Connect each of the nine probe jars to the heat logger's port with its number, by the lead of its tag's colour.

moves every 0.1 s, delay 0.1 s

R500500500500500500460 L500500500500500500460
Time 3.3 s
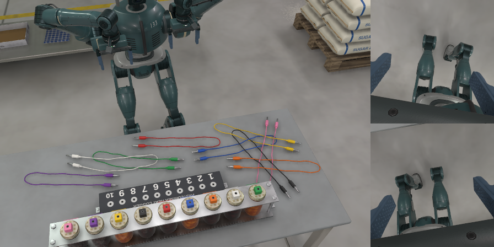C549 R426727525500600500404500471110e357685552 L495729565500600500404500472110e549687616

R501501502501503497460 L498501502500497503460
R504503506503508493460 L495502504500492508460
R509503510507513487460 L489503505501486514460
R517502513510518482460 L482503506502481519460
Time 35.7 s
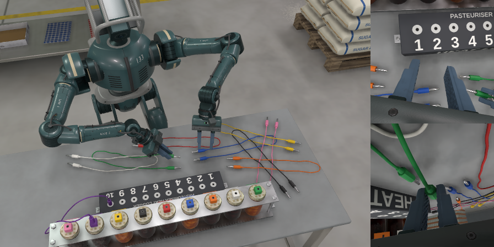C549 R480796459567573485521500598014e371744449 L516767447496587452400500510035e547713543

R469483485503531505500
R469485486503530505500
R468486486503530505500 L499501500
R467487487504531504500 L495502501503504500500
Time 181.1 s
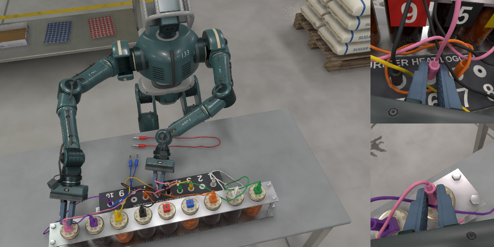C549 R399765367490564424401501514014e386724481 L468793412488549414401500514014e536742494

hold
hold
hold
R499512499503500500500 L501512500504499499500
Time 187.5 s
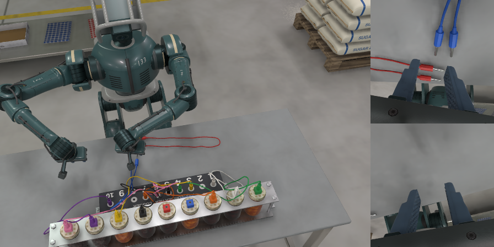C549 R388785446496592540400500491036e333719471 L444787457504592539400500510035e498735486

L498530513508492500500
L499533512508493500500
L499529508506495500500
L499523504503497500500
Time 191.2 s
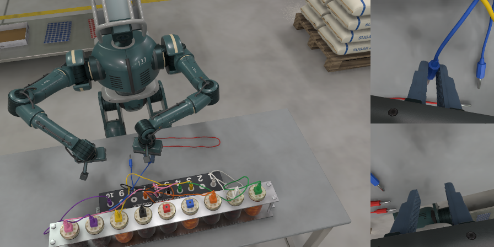C549 R409785447494590544401500487036e350718463 L461793451500600499402500518013e523733494

R556504503503498500500e551507489 L527491489475510506500
R548507502502498500500e545510493 L525490490477509507500
R537511502502499500500e535512496 L522490491479508507500
R521512501e521509498 L517492493484506506500
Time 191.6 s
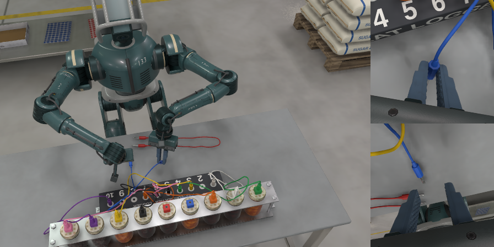C549 R436788449491587549401499484036e377723457 L474788445486590459406500533013e546735512

R508510500 L511495496489504504500
R502506499 L505498498
hold
L500500500500500500500
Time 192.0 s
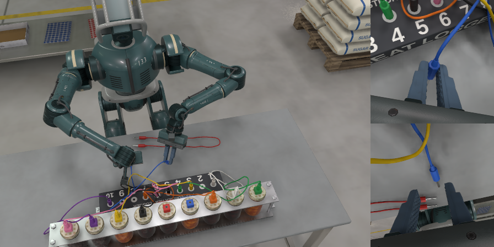C549 R440792449492587549401500484036e380724456 L478787444479583448408500538013e550737517

hold
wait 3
R499500500
hold
hold
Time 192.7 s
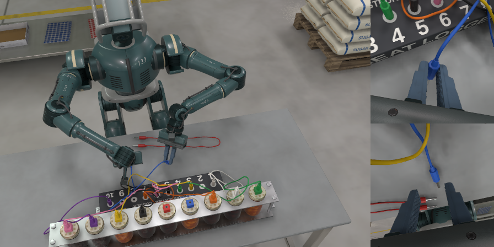C549 R439792449492587549401500484036e380724456 L478787444479583448408500538013e550737517

hold
R497509510500497500500
R494520519501495500500
R494525520501496500500
R496525514500498500500
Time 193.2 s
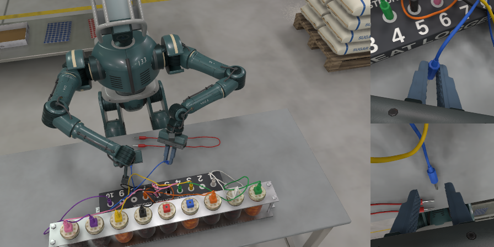C549 R438797454489586549402500479036e377727456 L478787444479583448408500538013e550737517

R498521508
R499516503500499500500
R500511500e502503500
R500508500e502501500
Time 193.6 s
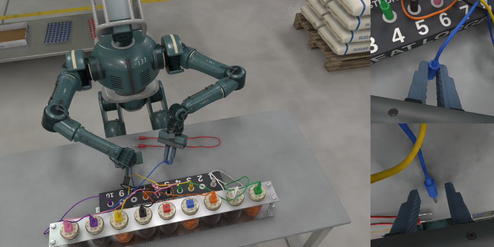C549 R437806457489586549403500477036e378730455 L478787444479583448408500538013e550737517

R500504500
hold
hold
R500502500500500500464
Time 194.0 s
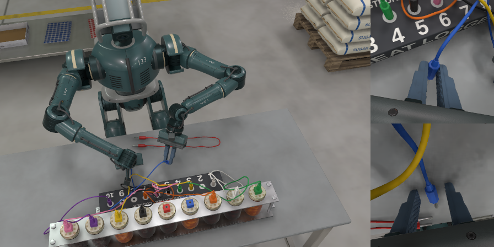C549 R437807457488586549403500477036e378730455 L478787444479583448408500538013e550737517

hold
hold
hold
hold
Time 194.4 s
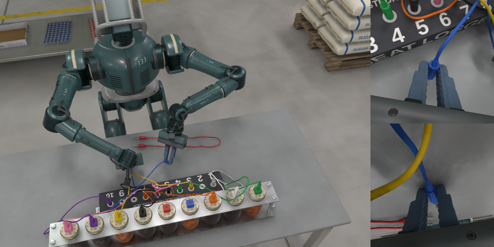C549 R437807457488586549403500477014e378730455 L478787444479583448408500538013e550737517

hold
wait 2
R500495500500500499500 L504497499499499501500
R502486499499500499500 L508493498498498502500
R508472494494499498500 L513488498496498502500
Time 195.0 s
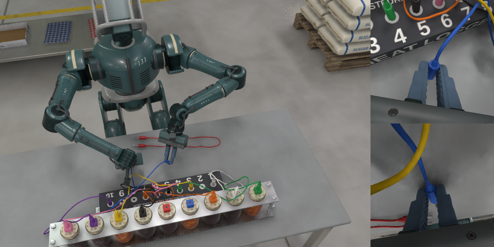C549 R437805457489587549403501477014e377730455 L479786444479582447407500537013e551737518

R515463487489498497500 L518484498494497502500
R525459479482496496500e512466508 L522483497493496503500
R533458472476495494500e518463511 L524484496492495503500
R539457468472494492500e518465513 L526486497492495502500
